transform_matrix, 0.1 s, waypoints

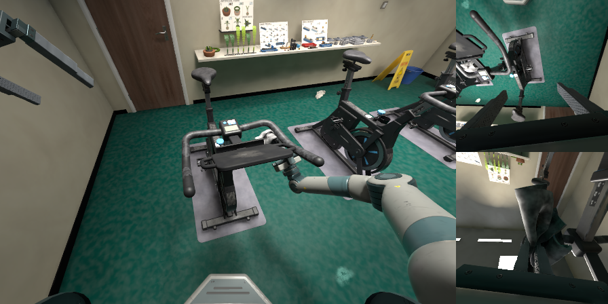R 754 -223 956, 77 42 47, -45 89 -6, 12. L 510 399 1323, 45 -12 -89, -18 96 -22, 128. Base. Head 0 47. Camera 140 4 1509, 68 0 -74, 0 -100 0
right matrix: 0.447 -0.449 0.774 0.754 0.161 0.891 0.424 -0.223 -0.880 -0.065 0.471 0.956; gripper: 0.012
left matrix: -0.875 -0.179 0.449 0.510 -0.259 0.958 -0.122 0.399 -0.408 -0.223 -0.885 1.323; gripper: 0.128
base: 0.000 0.000 0.000
head: 0.000 0.820

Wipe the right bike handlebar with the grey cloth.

right matrix: 0.410 -0.430 0.804 0.696 0.235 0.902 0.363 -0.247 -0.881 0.040 0.471 0.967; gripper: 0.006
left matrix: -0.875 -0.179 0.451 0.508 -0.259 0.958 -0.121 0.398 -0.410 -0.222 -0.884 1.326
base: 0.000 0.000 -0.001
